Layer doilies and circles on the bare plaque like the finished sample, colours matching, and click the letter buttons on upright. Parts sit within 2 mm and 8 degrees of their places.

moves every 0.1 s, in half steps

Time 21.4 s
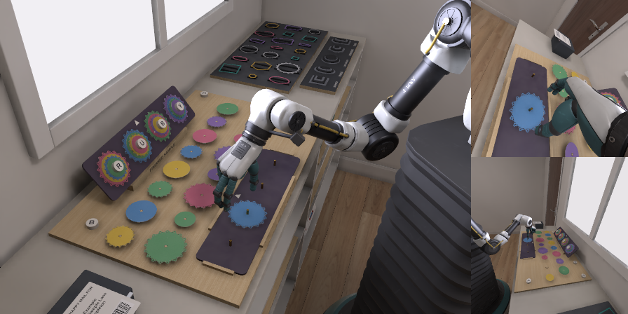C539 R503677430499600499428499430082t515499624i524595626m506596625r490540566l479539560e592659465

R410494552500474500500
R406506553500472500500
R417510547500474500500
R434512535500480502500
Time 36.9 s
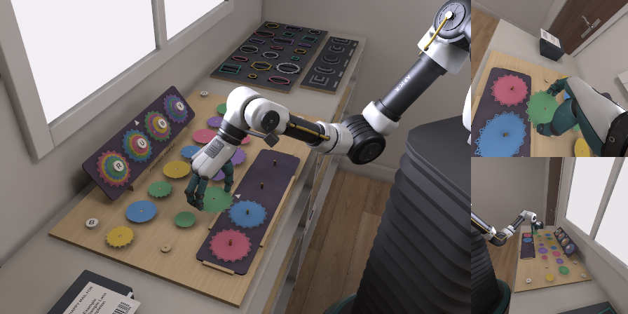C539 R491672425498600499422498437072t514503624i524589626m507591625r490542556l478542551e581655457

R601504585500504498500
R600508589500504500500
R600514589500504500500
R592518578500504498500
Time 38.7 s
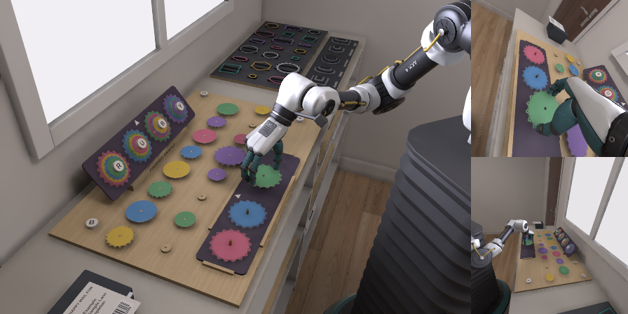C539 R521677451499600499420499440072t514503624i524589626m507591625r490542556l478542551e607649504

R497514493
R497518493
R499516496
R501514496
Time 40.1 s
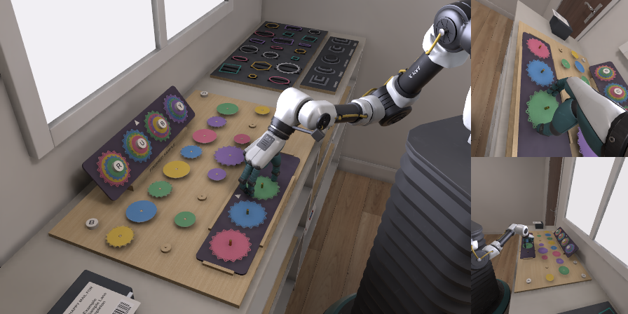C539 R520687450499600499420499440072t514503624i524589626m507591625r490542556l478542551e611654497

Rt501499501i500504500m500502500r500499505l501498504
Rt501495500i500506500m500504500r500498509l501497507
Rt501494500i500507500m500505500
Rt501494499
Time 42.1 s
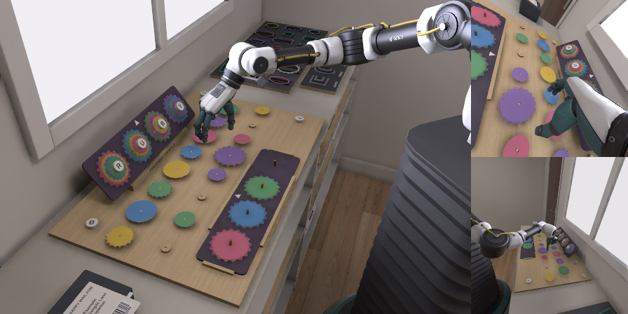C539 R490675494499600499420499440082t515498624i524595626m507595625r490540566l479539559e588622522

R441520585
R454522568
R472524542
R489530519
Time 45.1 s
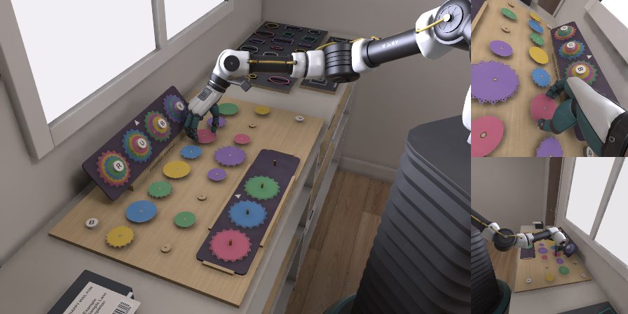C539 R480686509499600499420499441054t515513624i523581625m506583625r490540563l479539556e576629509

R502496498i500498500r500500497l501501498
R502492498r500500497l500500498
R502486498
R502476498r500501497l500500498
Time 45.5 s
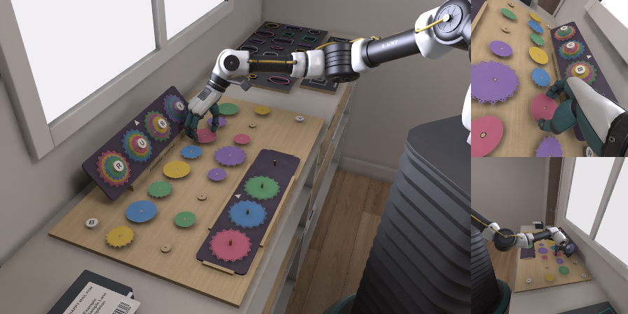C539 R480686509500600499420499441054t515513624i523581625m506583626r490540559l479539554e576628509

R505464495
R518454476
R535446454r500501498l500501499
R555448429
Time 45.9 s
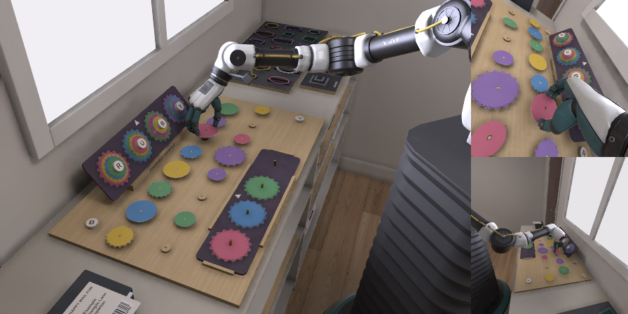C539 R482679505499600499420499441054t515513624i523581625m506583626r490541557l479540552e581625515

R565456410
R573472397500500500500r499502499l500501499
R572482395
R571490397
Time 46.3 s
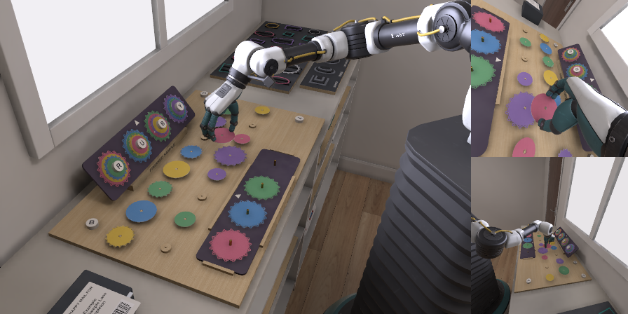C539 R495673488499600500420499441054t515513624i523581625m506583626r490543556l478541551e591618526

R569496397
R571502397
R569506399
R569512397
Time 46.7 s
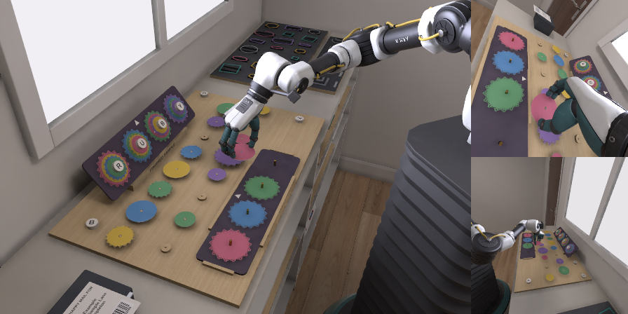C539 R509673468499600500419499441054t515513624i523581625m506583626r489543556l478541551e598626524

R564514402
R554516417
R541514437
R523510463
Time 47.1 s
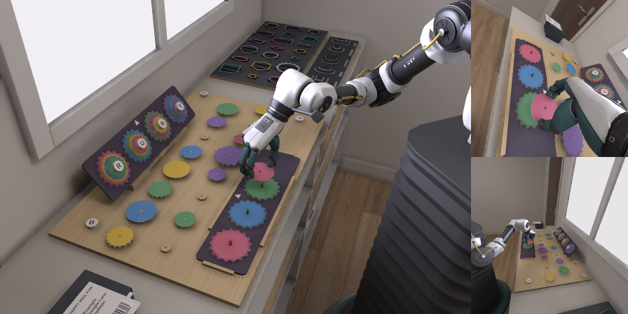C539 R519676452499600499419499441054t515513624i523581625m506583626r489543556l478541551e606648506

R510504485
hold
hold
hold
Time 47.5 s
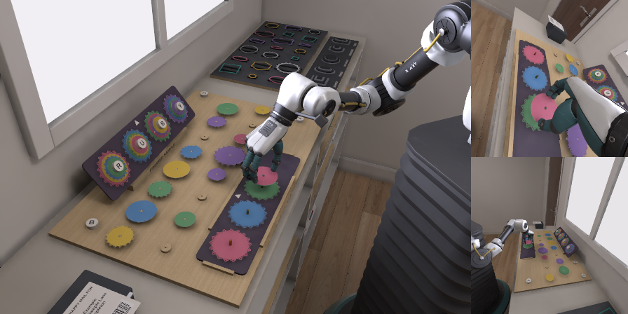C539 R521677451499600499419499441054t515513624i523581625m506583626r489543556l478541551e607650503

hold
R499500496
hold
R498500498
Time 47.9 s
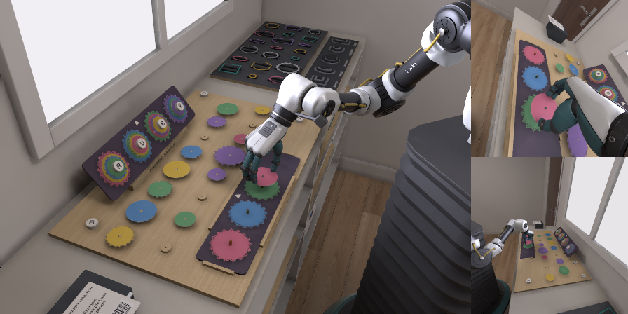C539 R520677451499600499420499441054t515513624i523581625m506583626r489543556l478541551e607650502

hold
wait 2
R500506498
R500514498
R500518498
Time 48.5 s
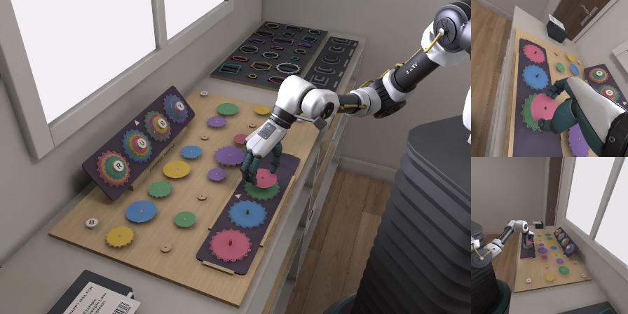C539 R520679451499600499420499441054t515513624i523581625m506583626r489543556l478541551e608651502

R501516496
R501514496
R500516498
R500518498
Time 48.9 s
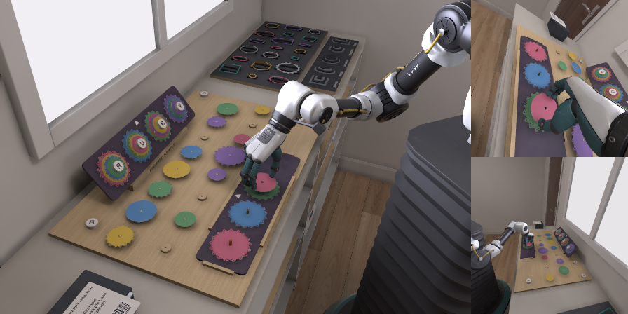C539 R520683451499600499419499441054t515513624i523581625m506583626r489543556l478541551e609652500

R502520498
R500516498
R500512498
R500506498
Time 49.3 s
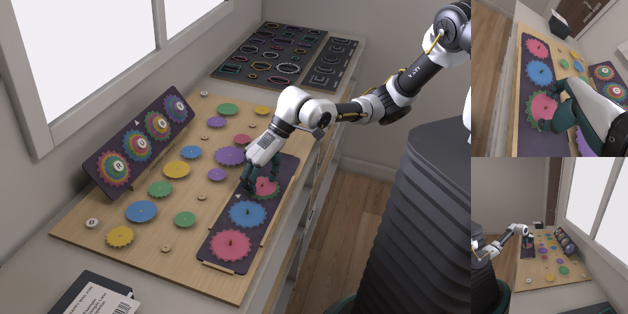C539 R520686451499600499419499441054t515513624i523581625m506583626r489543556l478541551e611654498

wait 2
Rt500507500i500499500m500496499r500500501l500500501
Rt500499501i500504501m500502500r501498503l501498502
Rt500490500i500510500m500508500r501497505l501498505
Rt500487500i501512500m500510500r500498509l501498507
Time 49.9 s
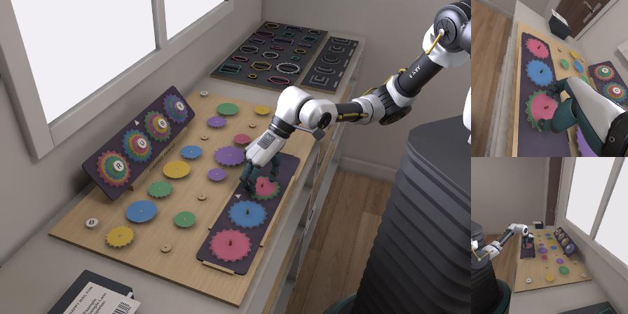C539 R520686451499600499420499441055t515513625i523583626m506584625r490542558l478540552e611654498

Rt500486499i501510499m500509500
Rt500494500i500504500m500504500
Rl500500502
Rt500501500i500499500
R500492498
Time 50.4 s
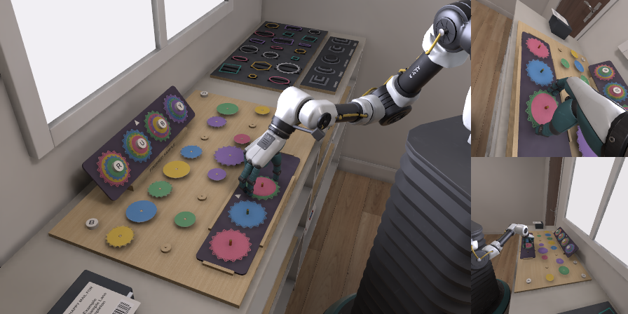C539 R520687451499600499419499441079t515499625i524594625m506593626r490541566l478539559e611654498

R500486498
R500476498
R500468498
R486458502
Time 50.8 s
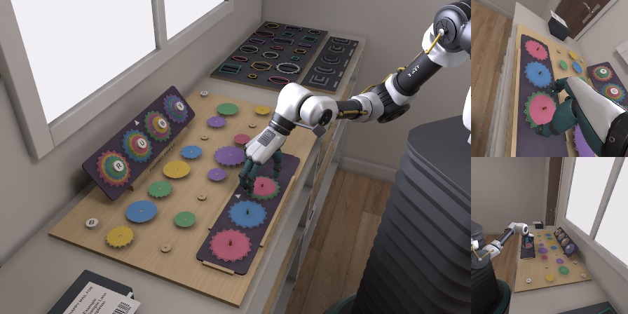C539 R520684451499600499420499441078t515500624i524593625m506593626r490541566l478539560e610652500

R460450508
R429454518
R403468529
R388482533
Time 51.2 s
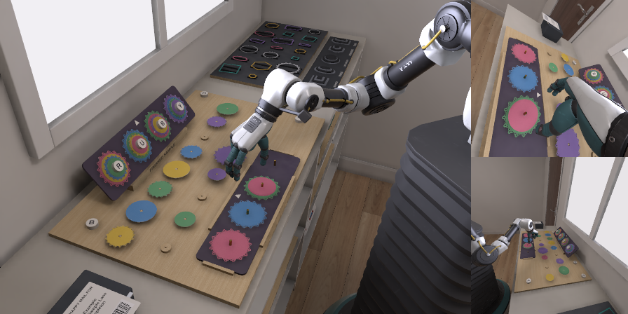C539 R509675454499600499420499441078t515500624i524593625m506593626r490541566l478539560e598648502

R382490534
R384498534500498502500
R384502534
R386508534502500502500
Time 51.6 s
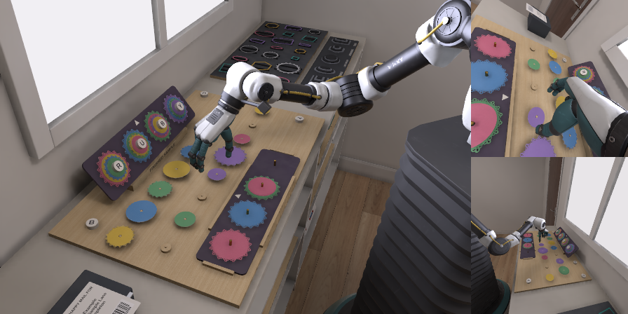C539 R486675461500600499420499440078t515500624i524593625m506593626r490541566l478539560e581645493

R390514533
R401518528
R420520523
R443522516
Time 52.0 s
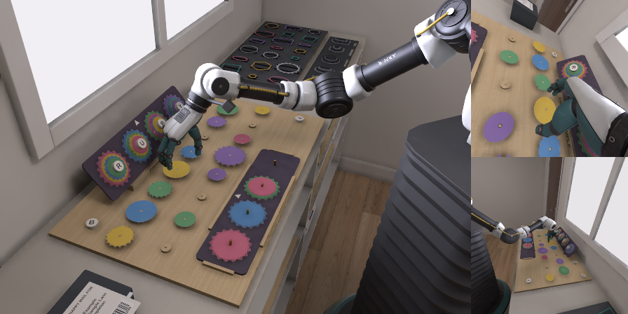C539 R466679467500600499420499440078t515500624i524593625m506593626r490541566l478539560e564637481

R473528508
R494532501
R504528501
R504520501
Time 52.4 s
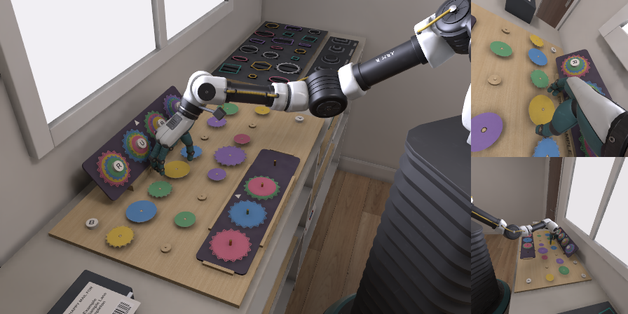C539 R462685468499600500420499440078t515500624i524593625m506593626r490541566l478539560e560635477

R502512498
R503506496
R502500498
hold
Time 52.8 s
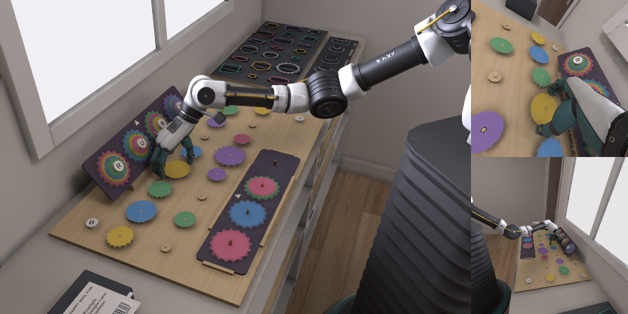C539 R462687468499600500420499440078t515500624i524593625m506593626r490541566l478539560e560635476

hold
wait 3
R504494499
R506492499
hold
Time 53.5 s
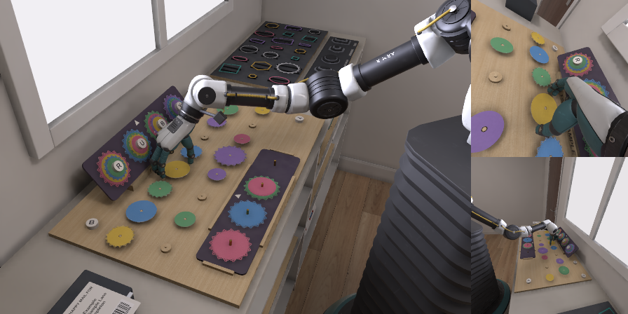C539 R463687468499600500420499440078t515500624i524593625m506593626r490541566l478539560e560635476

hold
hold
R502498498t500510500i500490500m500491500
R502498498t500512500i500487500m500488500
R504498499498500500500t500512500i500488500m500488500
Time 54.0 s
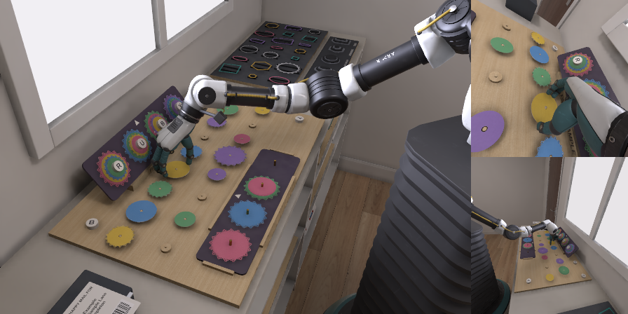C539 R463687468499600500420499440062t515507624i524584625m506585626r490541566l478539560e561635477

Rt500501500i499500500m500501500
R504500501t500507500i499497500m500498499r500500499l501500499
Rt501509500i500496500m500496499r500500497l501500497
Rt501510499i500494500m500494499
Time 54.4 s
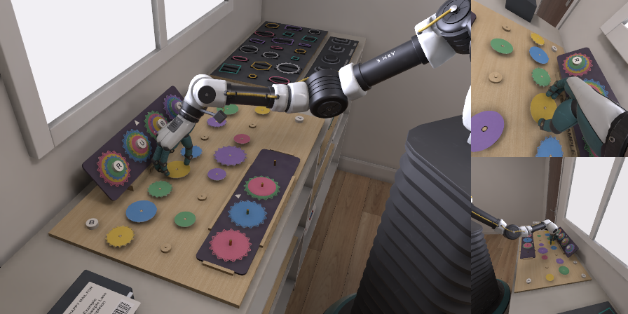C539 R463687469499600499420499440053t515513625i524580625m506582625r490541564l479539558e560635477

Rt501508499m500495499r500500497l501500497
R504500499r500500497l501501497
hold
R504498499r500500497l500500498
R504496499l500500498
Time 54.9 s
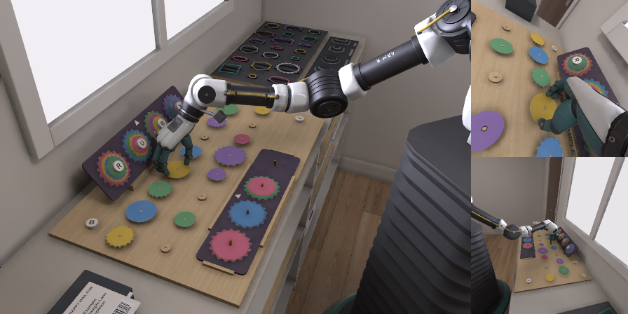C539 R463687469499600499420499440053t515514624i524580625m506582625r490540560l479540554e560635477

R504492499r500501497l500500498
R504486499
R504474499
R507464495500498500500r500501498l500501499
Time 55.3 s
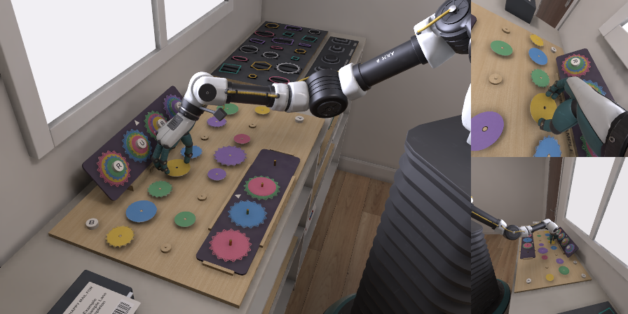C539 R463684468499600499420499440053t515514624i524580625m506582625r490541558l479540552e561635477

R518454474502494500500
R532446446500490500500
R548450416500484500500r499501499l500501499
R557456397500480500500
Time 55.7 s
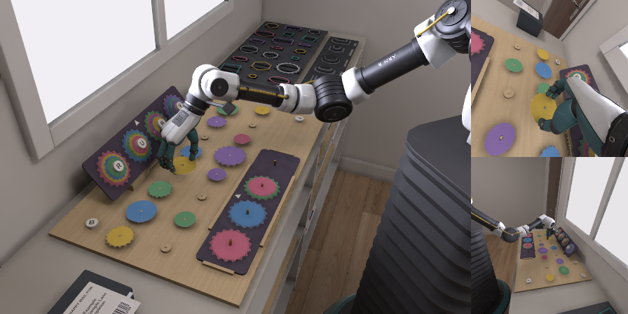C539 R469675458499600499425499434053t515514624i524580625m506582625r490542556l478541551e564639478

R564472388500478500500
R565480384500478500500
R567492386500480498500
R565494386500480498500
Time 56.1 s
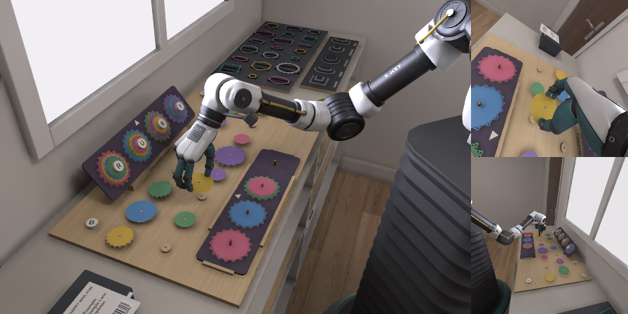C539 R481673436499600500434499425053t515514624i524580625m506582625r490543556l478541551e570646468

R565500386498478500500
R565504386498478500500
R565512386500478500500
R563514388500478500500
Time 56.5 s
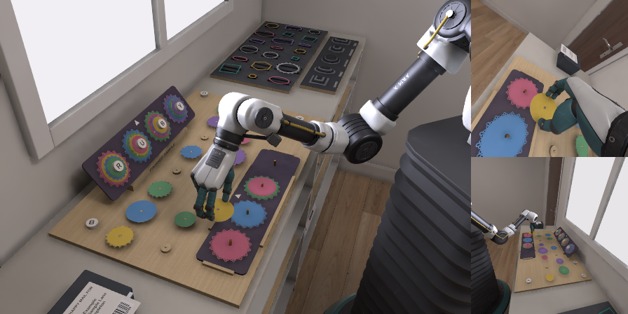C539 R492674417499600499444499417053t515514624i524580625m506582625r490543556l478541551e577652452

R552516406500482500500
R540514431500488500500
R523510463500494500500
hold
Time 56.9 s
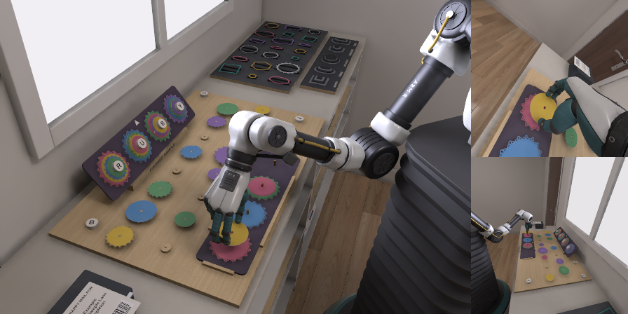C539 R500677402499600499453499412053t515514624i524580625m506582625r490543556l478541551e582653440

R502498498
hold
hold
R500504498
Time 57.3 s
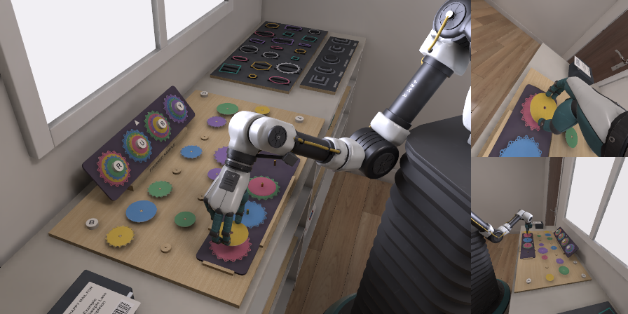C539 R499677402499600499453499412053t515514624i524580625m506582625r490543556l478541551e582653440

R500512498
R500518500
R500516500
R500514500
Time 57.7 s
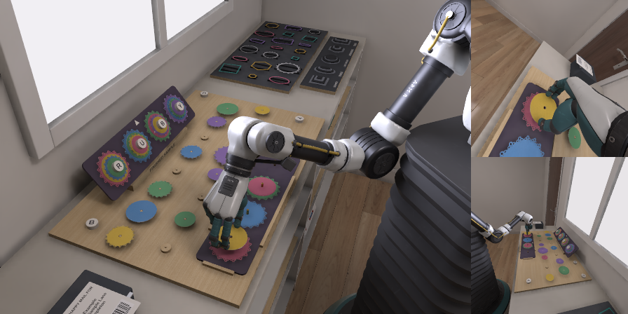C539 R499681402500600499452499412053t515514624i524580625m506582625r490543556l478541551e583654441

R502514498
R502518498
R502518498
R502516498
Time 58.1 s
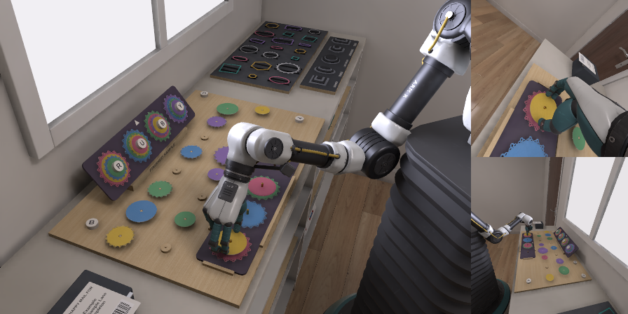C539 R499685402499600499453499412053t515514624i524580625m506582625r490543556l478541551e584654441

R504512501
hold
hold
hold
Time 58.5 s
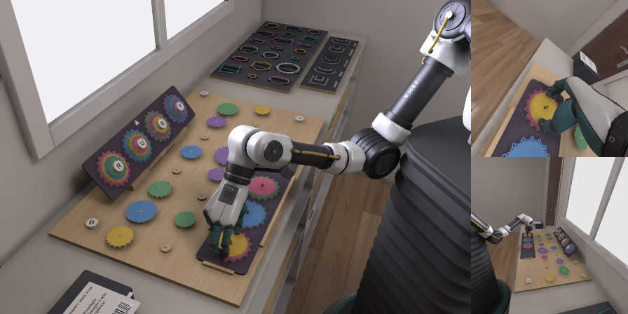C539 R499686402500600499453499412053t515514624i524580625m506582625r490543556l478541551e584654441

Rt500507500i500497500m501496500r500500501l500500501
Rt500501500i500502500m501500500r500500503l501498502
Rt500493500i500507500m501505500r501498508l501498505
R502498498t500491500i500509500m500507500r500499506l501498507
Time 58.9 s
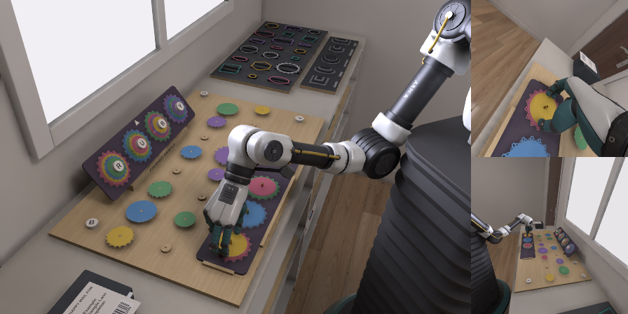C539 R499686402499600499452499412059t515511624i524584626m506585625r490541561l479539554e584654441

Rt500490500i500509500m500506500r500499503
Rt500493500i500504500r500500502
Rt500498500r500500502l500500502
R502496498i500499500r500500502
R502492498t500501500r500500502
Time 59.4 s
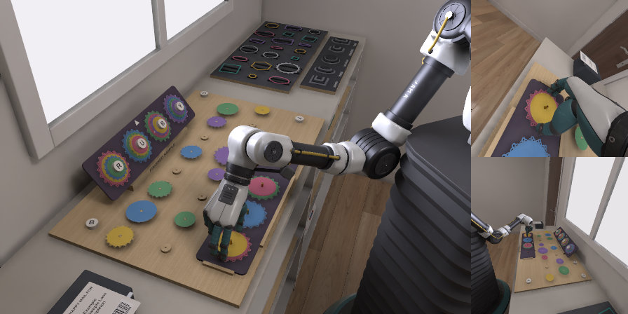C539 R499687402500600499452499412072t515503624i524590626m506590625r490541564l479539559e584654441

R502486498t500501500r500499501
R502476498
R502466498
R496456514500502500500
